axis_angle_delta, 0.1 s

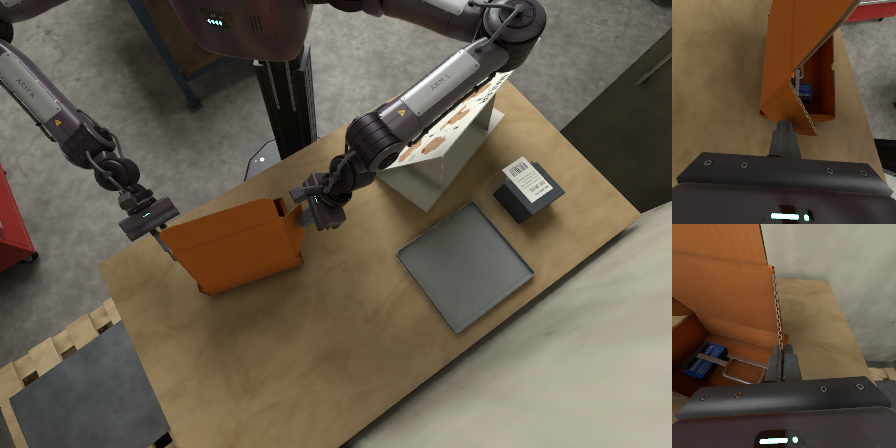R 579 -90 1016, 64 59 -50, 72 -68 11, 2. L 469 185 1044, 23 -45 -86, -89 -45 0, 0. Base. Camera 713 288 1786, -32 -4 -95, -15 99 1

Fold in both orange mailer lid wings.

right position: -0.4 0.5 -0.1; rotation: 0.25 0.14 -0.96 7.8; gripper: 0.0
left position: -0.4 -1.6 -0.4; rotation: 0.18 0.65 -0.74 0.4; gripper: 0.0
base: 0.0 0.0 0.0
